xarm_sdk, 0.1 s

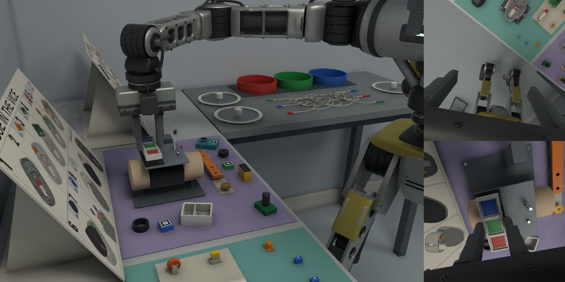R 494 -370 123, -1 0 -100, -92 39 1, 31. L 382 130 391, 0 0 -100, 0 -100 0, 110. Base. Camera 888 267 454, -61 -68 -41, -74 67 -1
right.set_servo_cartesian([493.9, -370.2, 123.3, 179.6, -0.4, -113.2])
right.set_gripper_position(238)
left.set_servo_cartesian([382.3, 130.3, 390.5, 180.0, 0.0, 0.1])
left.set_gripper_position(850)
base.move(0.0, 0.0, 0.0)

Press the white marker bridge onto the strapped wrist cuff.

right.set_servo_cartesian([494.1, -369.9, 121.8, 179.7, -0.3, -113.4])
right.set_gripper_position(3)
left.set_servo_cartesian([382.2, 130.4, 390.7, 180.0, 0.0, 0.1])
base.move(-0.2, 0.0, 0.0)
